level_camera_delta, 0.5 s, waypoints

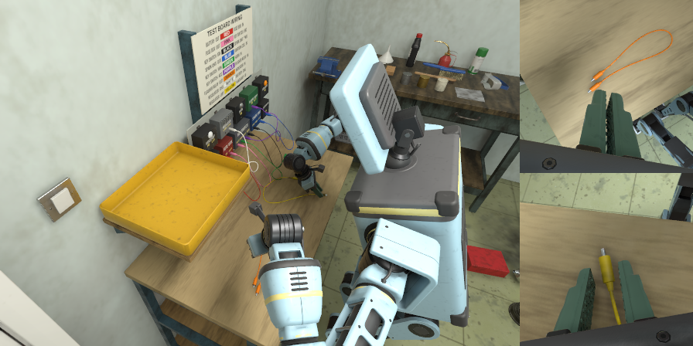R 273 959 953, 61 79 -5, -7 -1 -100, 25. L 15 705 485, -17 90 41, 92 0 39, 4. Base. Camera 981, 0 66 75, 100 -1 0

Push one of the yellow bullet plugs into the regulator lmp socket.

R504502500500499500475 L500500500500500500503 B500500500
